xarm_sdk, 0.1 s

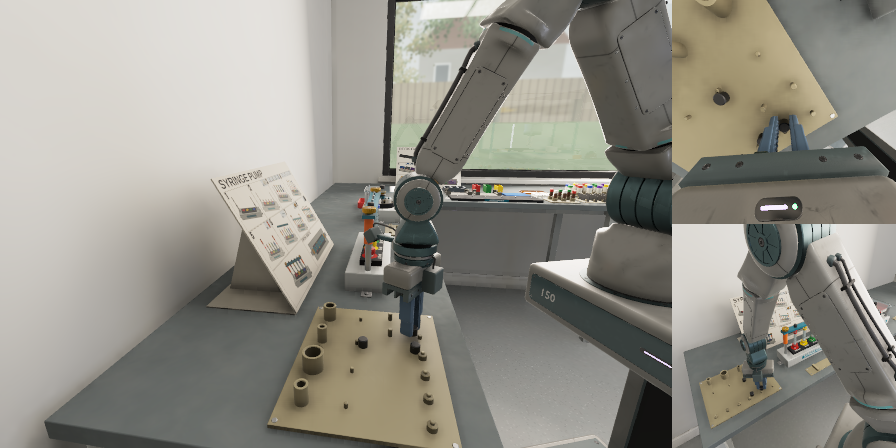R 469 -35 25, -1 0 -100, -78 -62 1, 15. Camera 679 421 338, -17 -95 -26, -98 18 -1
arm.set_servo_cartesian([469.5, -35.2, 24.7, 179.4, 0.4, -51.6])
arm.set_gripper_position(116)

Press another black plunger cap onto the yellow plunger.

arm.set_servo_cartesian([468.9, -39.5, 51.6, 179.5, 0.3, -51.6])
arm.set_gripper_position(0)
